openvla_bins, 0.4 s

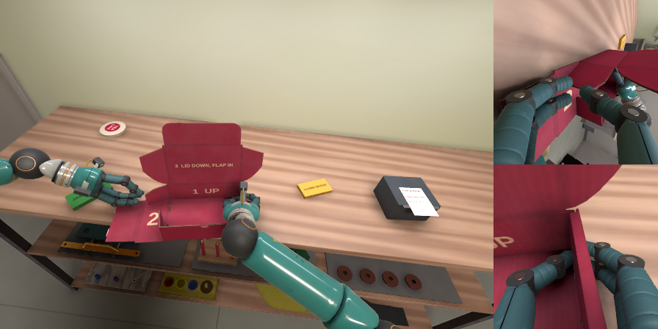R -14 102 687, 0 -17 99, 100 3 1, 3, tips 0 -9 144, 12 11 146, -12 11 146. L -303 83 645, 82 36 44, 57 -62 -55, 8, tips 0 13 145, 12 -12 147, -12 -12 147. Base. Camera 578, 6 -71 -70

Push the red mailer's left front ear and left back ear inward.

128 128 128 128 128 128 1 128 128 128 128 128 128 128 128 128 126 113 145 128 125 125 16 128 128 128 128 128 128 128 128 128 128 128 128
